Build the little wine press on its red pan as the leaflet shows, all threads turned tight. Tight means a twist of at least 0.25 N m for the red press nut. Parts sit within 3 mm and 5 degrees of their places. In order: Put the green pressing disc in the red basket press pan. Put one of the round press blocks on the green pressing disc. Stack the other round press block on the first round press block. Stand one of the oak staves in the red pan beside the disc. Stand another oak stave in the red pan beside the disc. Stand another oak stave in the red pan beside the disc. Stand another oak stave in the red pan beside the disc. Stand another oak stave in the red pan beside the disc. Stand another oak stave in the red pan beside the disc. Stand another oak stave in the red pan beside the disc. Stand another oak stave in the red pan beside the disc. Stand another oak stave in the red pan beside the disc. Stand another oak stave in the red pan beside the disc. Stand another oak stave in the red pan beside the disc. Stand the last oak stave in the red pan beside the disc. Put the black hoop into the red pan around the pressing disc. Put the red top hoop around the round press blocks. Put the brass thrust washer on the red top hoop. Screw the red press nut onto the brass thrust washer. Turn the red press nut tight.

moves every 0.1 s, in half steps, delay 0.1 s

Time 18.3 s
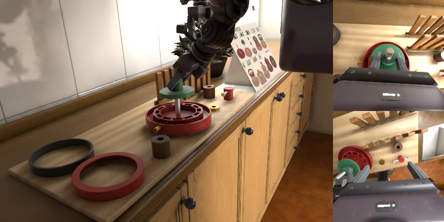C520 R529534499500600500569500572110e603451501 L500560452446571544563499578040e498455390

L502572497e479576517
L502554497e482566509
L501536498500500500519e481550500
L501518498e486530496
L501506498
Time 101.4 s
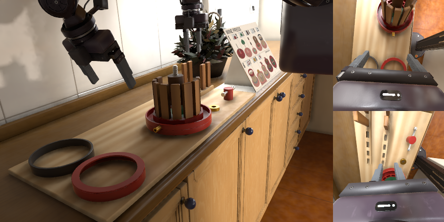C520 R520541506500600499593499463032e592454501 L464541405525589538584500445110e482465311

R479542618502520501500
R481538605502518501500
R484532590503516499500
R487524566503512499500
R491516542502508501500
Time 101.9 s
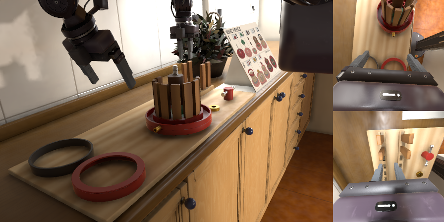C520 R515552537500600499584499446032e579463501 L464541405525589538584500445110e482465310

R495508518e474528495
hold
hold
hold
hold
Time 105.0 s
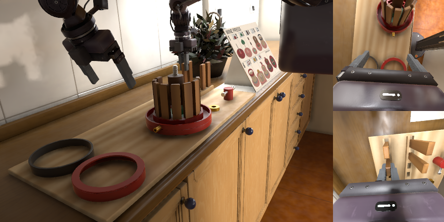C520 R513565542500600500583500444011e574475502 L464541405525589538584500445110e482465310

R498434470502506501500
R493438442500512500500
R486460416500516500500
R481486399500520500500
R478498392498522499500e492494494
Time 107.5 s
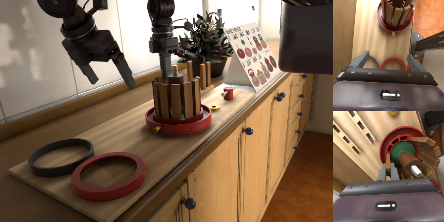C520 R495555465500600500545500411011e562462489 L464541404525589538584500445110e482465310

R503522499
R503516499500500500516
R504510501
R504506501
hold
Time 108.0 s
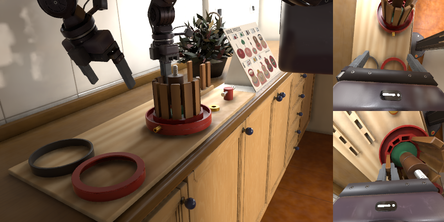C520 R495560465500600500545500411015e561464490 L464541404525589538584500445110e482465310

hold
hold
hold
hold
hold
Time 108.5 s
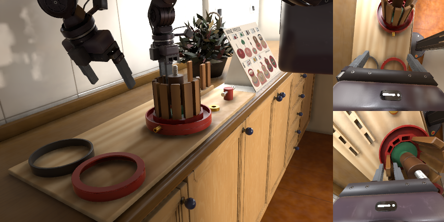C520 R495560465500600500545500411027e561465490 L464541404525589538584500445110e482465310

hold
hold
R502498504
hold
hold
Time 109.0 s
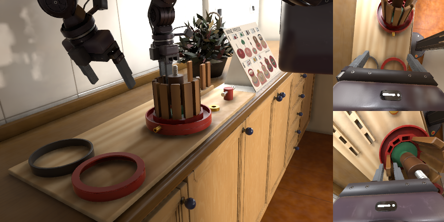C520 R495560466500600500545500411027e561465490 L464541404525589538584500445110e482465310

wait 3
R504500501
hold
hold
R504470501
R505440503
R510420514500494500500e519456493
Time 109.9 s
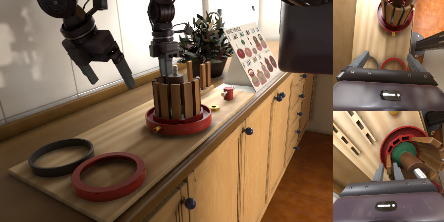C520 R495556466500600500545500411027e561464490 L464541405525589538584500445110e482465310

R522418529500486500505e533440490
R542454564500480500500e548456510
R559500596500478500500e559488534
R565520612500478500500e562506541
R565522612500476500500e559510537
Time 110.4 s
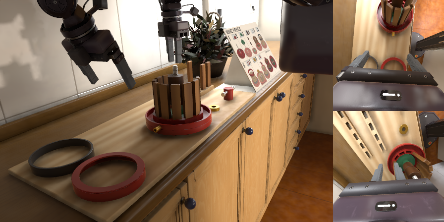C520 R506546485500600500560500420032e578453495 L464541404525589538584500445110e482465311

R564520610500476500500e556510532
R565520605500476500500e554524534
R565520605500478500500
R565520605501478498500e546530525
R557516595502480501500e536530522
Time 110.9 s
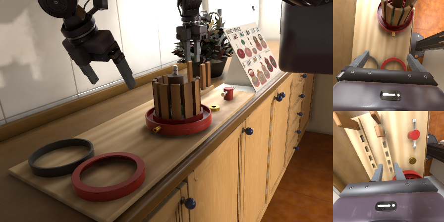C520 R523551515500600500576500435032e594459504 L464541404525589538584500445110e482465310

R550516581500482500500
R538512559501486498500
R523506537503492499500
R511500517502496501500
R503498502
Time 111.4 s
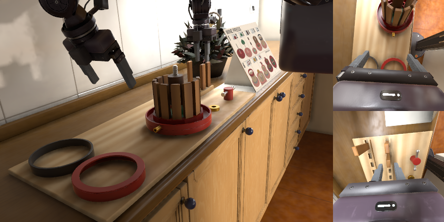C520 R532555530500600500583500444032e600462506 L464541405525589538584500445110e482465310

hold
hold
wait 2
R502498497
R501498496
hold
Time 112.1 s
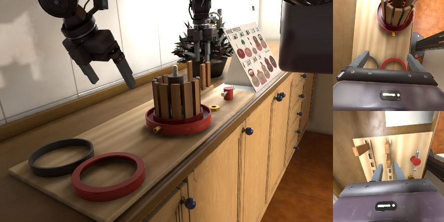C520 R532554530500600500583500444032e600463507 L464541405525589538584500445110e482465310

hold
hold
R502518497
R502538497e489532509
R502544497
R501542498500500500474
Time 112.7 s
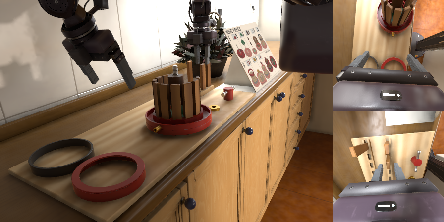C520 R532559529500600500583500444032e600466508 L464541405525589538584500445110e482465311

R501528498
R504514498
R504504498
hold
R501498498
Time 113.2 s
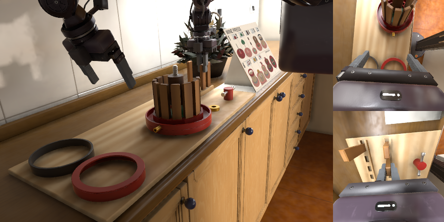C520 R532566529500600500583500444012e599469508 L464541405525589538584500445110e482465310

hold
hold
hold
R501470498
R502440494500498500500
R497430465500486500500
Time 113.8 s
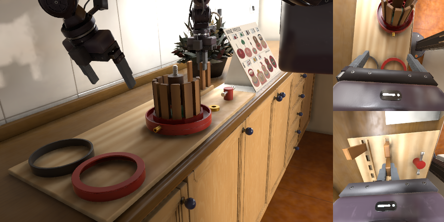C520 R531561529500600500583500444011e599468508 L464541405525589538584500445110e482465310

R490438431500470500500
R485462406500458500500
R481488391500450500500
R480500386500448500500
R478500385500448500500
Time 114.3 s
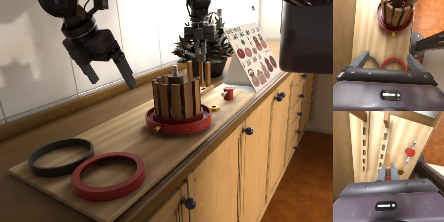C520 R527551507499600501597501477011e600462506 L464541405525589538584500445110e482465310

R480498386500448500500e453482484
R481498384500448500500e448480480
R481498384500448500500e443482477
R481500387497450501500e440486475
R482500400497458501500e441490473
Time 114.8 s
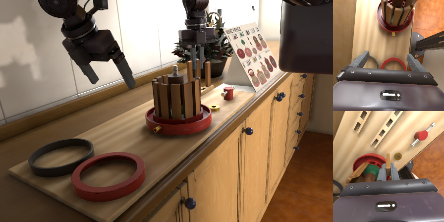C520 R521551475500600501597500526011e588458502 L464541405525589538584500445110e482465311

R486502416500468500500e446494474
R489506440500482500500e457500479
R491510463e468504486
R495508482
hold
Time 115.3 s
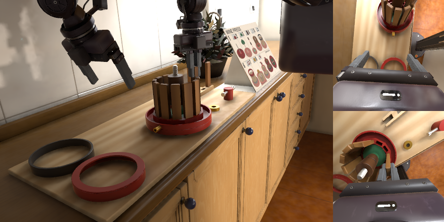C520 R517553458500600501589500545011e576456496 L464541404525589538584500445110e482465311

hold
hold
R504498501
hold
R504502501
R504508501
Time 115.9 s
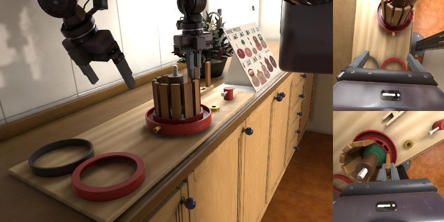C520 R517553458499600501589500545011e575456496 L464541404525589538584500445110e482465311

R504516501
R504522501
R504522501
R503518499
R503512499500500500516
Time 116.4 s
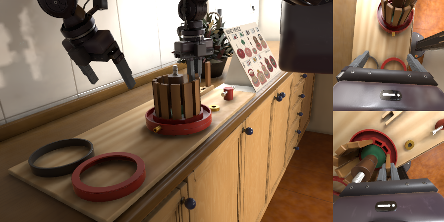C520 R517558458499600500589500545011e574459496 L464541404525589538584500445110e482465311

R503508499
R503504499
hold
hold
hold
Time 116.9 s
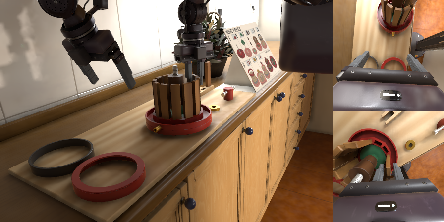C520 R517560457500600501589500545027e573460496 L464541404525589538584500445110e482465311

hold
hold
hold
hold
R503500502
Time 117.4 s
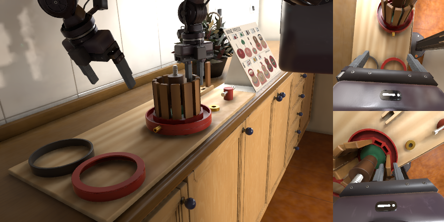C520 R517560457500600501589500545027e573460496 L464541404525589538584500445110e482465311

R505500503
hold
hold
hold
R503468502
R500438507499502502505
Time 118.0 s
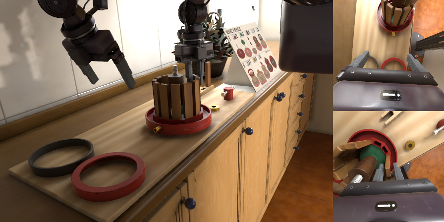C520 R517560458500600501589500545027e573460497 L464541404525589538584500445110e482465311

R481430536499514502500e521470494
R463436571500526500500
R454452599500534500500
R458474614500540500500
R484496626500542500500
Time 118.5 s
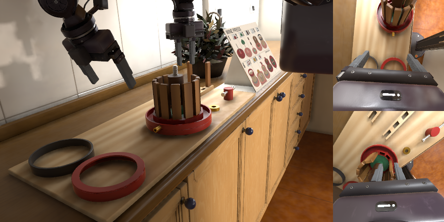C520 R510544472499600500596501529032e578454496 L464541404525589538584500445110e482465311

R513512629500542500500e519516518
R528518629500542500500
R530518628502540501500
R529522630502540501500
R526522630500540500500
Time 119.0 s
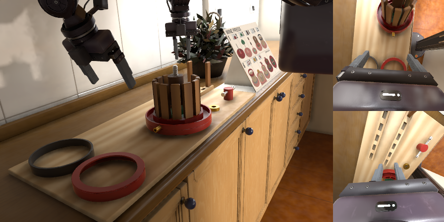C520 R512547511499600500599501485032e585460502 L464541405525589538584500445110e482465310

R526522627501540498500e482524502
R525520622501540498500
R521516610502536501500
R520514593502530501500
R516510566502522501500
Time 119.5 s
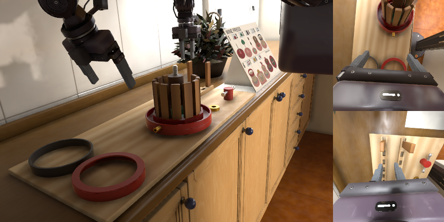C520 R518553542500600499588500453032e581466503 L464541405525589538584500445110e482465310

R510504543502514501500
R505500518
R502500501
hold
hold
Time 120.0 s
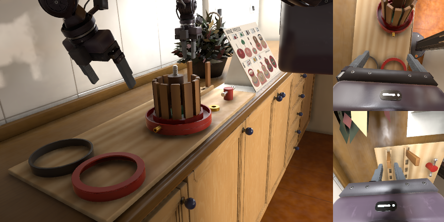C520 R520554553500600500582500443032e576471502 L464541405525589538584500445110e483465310

R504498498
hold
R505508496
R504528493
R504542493
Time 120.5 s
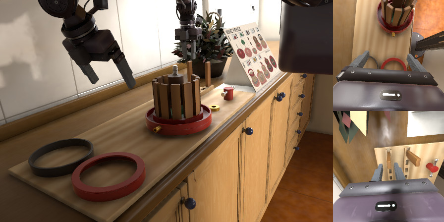C520 R520557552500600500582500443032e576472502 L464541405525589538584500445110e482465310

R503544495
R502534497500500500474
R503520495
R502508494
hold
